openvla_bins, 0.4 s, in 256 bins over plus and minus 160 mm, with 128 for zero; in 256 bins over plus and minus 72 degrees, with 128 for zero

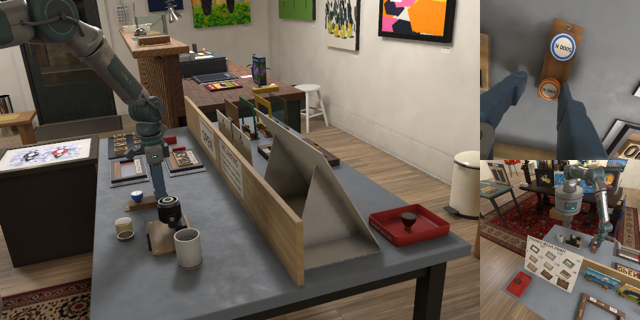R -246 86 1275, 8 93 37, -27 -33 90, 56. Base. Camera 559, -7 -93 -36

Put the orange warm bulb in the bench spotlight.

128 128 128 128 128 128 66 128 128 128
